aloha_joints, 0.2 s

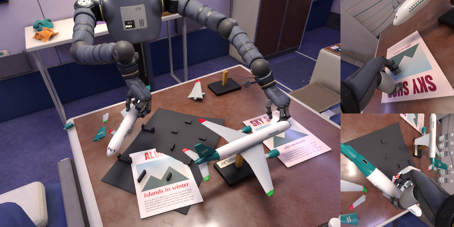R joints 74 7 -54 56 51 -88 -33, 680 -75 878, 8 -46 -88, 43 82 -39, 31, tips 16 21 125, 24 68 126, 7 67 125, -10 43 55, -22 42 50. L joints 66 43 -70 45 50 -43 38, 729 487 748, 10 4 -99, -91 -40 -10, 29, tips 12 -26 124, 23 -69 125, 6 -70 125, -10 -40 66, -21 -39 59. Torso joints 588. Base. Camera 1431 -60 1444, -77 12 -62, 21 98 -7
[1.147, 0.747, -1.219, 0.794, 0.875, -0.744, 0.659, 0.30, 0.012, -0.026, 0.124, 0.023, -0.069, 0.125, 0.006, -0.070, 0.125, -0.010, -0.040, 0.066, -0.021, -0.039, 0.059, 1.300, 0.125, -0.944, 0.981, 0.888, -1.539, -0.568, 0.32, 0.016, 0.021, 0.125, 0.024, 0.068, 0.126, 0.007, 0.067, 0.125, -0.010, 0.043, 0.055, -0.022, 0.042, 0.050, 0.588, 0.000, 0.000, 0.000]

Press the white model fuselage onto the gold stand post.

[1.150, 0.711, -1.229, 0.795, 0.792, -0.785, 0.787, 0.32, 0.016, -0.023, 0.124, 0.023, -0.069, 0.125, 0.006, -0.070, 0.125, -0.010, -0.040, 0.066, -0.021, -0.039, 0.059, 1.302, 0.123, -0.945, 0.975, 0.887, -1.538, -0.570, 0.17, 0.018, 0.051, 0.115, 0.022, 0.052, 0.121, 0.005, 0.053, 0.119, -0.010, 0.043, 0.055, -0.022, 0.042, 0.050, 0.588, 0.000, 0.000, -0.001]
